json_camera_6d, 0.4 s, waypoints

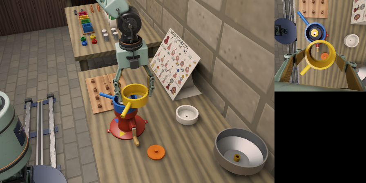R -10 11 1104, 6 79 61, 98 -16 11, 117. Camera 974, -4 -78 -62
{"arm": {"position": [-0.010, 0.011, 1.104], "rotation": [-0.181, -0.595, 0.783, 0.982, -0.155, 0.109], "gripper": 0.117}}

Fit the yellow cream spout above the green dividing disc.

{"arm": {"position": [-0.061, -0.041, 1.154], "rotation": [-0.181, -0.607, 0.774, 0.983, -0.143, 0.118], "gripper": 0.114}}
